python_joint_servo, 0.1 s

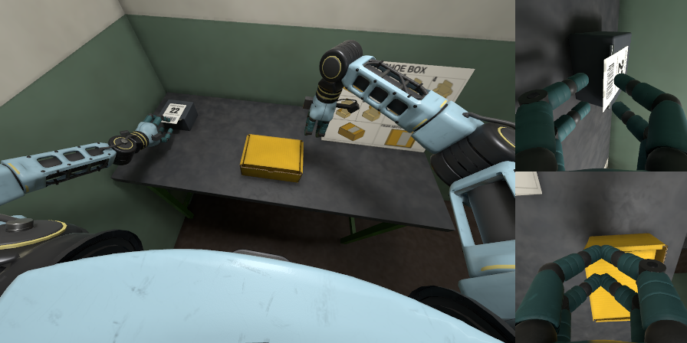R joints 81 24 -78 77 80 -96 -126, 541 -104 159, 0 0 -100, -100 4 0, 0, tips 18 -5 130, 19 5 130, -19 4 130, -19 -6 129. L joints 33 84 -69 97 -40 -17 -54, 560 463 81, 91 0 -42, 42 0 91, 26, tips 18 21 131, 19 -21 131, -19 -21 131, -19 21 131. Torso joints 683. Base. Camera 120 12 586, 49 8 -87, 16 -99 0
right.servo_j([1.407, 0.427, -1.361, 1.347, 1.394, -1.673, -2.205])
right.gripper.move(0.000)
right.move_thumb(0.018, -0.005, 0.130)
right.move_index(0.019, 0.005, 0.130)
right.move_middle(-0.019, 0.004, 0.130)
right.move_ring(-0.019, -0.006, 0.129)
left.servo_j([0.584, 1.458, -1.200, 1.699, -0.700, -0.290, -0.934])
left.gripper.move(0.026)
left.move_thumb(0.018, 0.021, 0.131)
left.move_index(0.019, -0.021, 0.131)
left.move_middle(-0.019, -0.021, 0.131)
left.move_ring(-0.019, 0.021, 0.131)
torso.move(0.683)
base.move(0.000, 0.000, 0.000)

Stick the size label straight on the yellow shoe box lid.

right.servo_j([1.407, 0.428, -1.361, 1.349, 1.395, -1.673, -2.205])
right.move_thumb(0.019, 0.012, 0.120)
right.move_index(0.019, -0.022, 0.112)
right.move_middle(-0.019, -0.022, 0.113)
right.move_ring(-0.019, 0.020, 0.113)
left.servo_j([0.636, 1.383, -1.210, 1.616, -0.617, -0.258, -1.038])
left.gripper.move(0.025)
left.move_index(0.019, -0.020, 0.131)
left.move_middle(-0.019, -0.020, 0.131)
left.move_ring(-0.019, 0.020, 0.131)
